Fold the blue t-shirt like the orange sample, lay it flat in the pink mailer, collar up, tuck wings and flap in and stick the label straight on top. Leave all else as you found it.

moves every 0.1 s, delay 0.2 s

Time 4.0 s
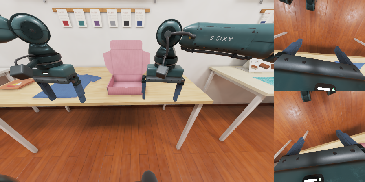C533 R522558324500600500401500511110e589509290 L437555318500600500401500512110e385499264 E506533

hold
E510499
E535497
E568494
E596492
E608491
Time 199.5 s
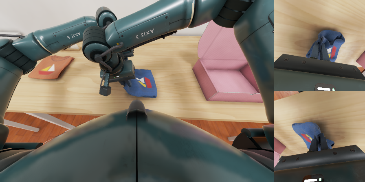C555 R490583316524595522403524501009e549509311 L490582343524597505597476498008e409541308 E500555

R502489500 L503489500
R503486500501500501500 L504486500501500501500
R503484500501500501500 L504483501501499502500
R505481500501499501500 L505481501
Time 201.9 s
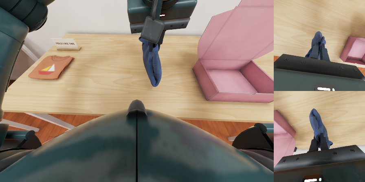C555 R514539318509592539400509502009e584492296 L514537345509597523600491498008e441511312 E500555

R514490501503500501500 L515490501503500501500
R512492501 L512492501502500501500
R511493501501500501500e512500491 L510493501502500501500
R508495500501500501500 L508495501
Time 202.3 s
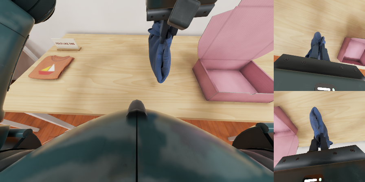C555 R521534319507590542400507502009e592492293 L521532345507596527600493498008e450507310 E500555

R505497500501500501500 L506497501
R503498501 L503498501
hold
hold
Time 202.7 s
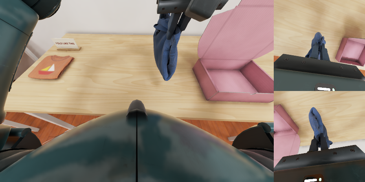C555 R524531319506590543400505502009e596492290 L525529346506596529600494498008e455505309 E500555

hold
hold
hold
hold
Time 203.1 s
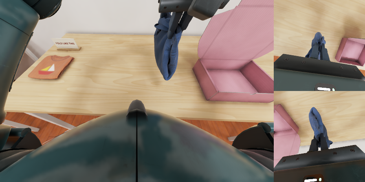C555 R525531319506590544400505502009e596492290 L525529346506596529600494498008e455505308 E500555

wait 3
B500497500
B500494500
B499491500
B499488500
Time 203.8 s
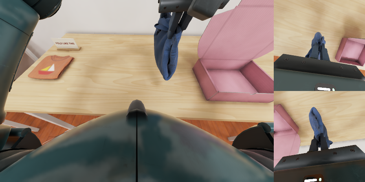C555 R525531319506590543400505502009e596492290 L525529346506596529600494498008e455505309 E500555

B500485499
B500483499
R500500500 B500481500
B500478500
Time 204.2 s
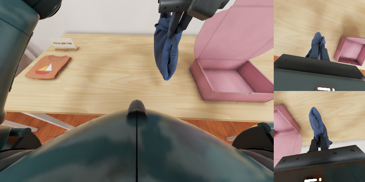C555 R525531319506590544400505502009e596492290 L525529346506596529600494498008e455505309 E500555

B500476499
B500474499
B500472499
B499470500
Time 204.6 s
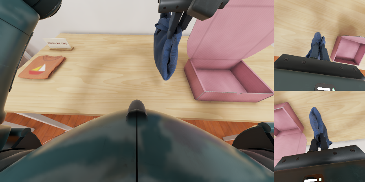C555 R525531319506590543400505502009e596492290 L525529346506596529600494498008e455505308 E500555

B499468500
B500466499
B500465499
B500464499
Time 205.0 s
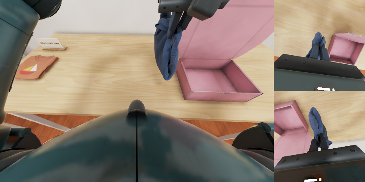C555 R525531319506590543400505502009e596492290 L525529346506596529600494498008e455505309 E500555

B499463499
B499462499
B500461499
B500461499
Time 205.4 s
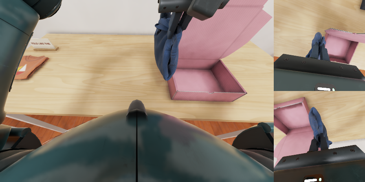C555 R525531319506590543400505502009e596492290 L525529346506596529600494498008e455505308 E500555

B500461499
B499461499
B499461499
B500462499
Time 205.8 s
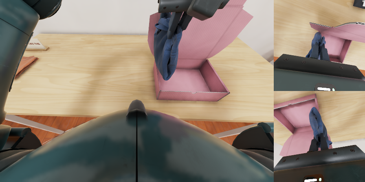C555 R525531319506590543400505502009e596492290 L525529346506596529600494498008e455505309 E500555

B500462499
B500463500
B500464500
B499465499
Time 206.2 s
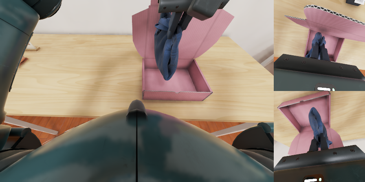C555 R525531319506590543400505502009e596492290 L525529346506596529600494498008e455505308 E500555

B499467499
B500468499
B500470499
B500472499
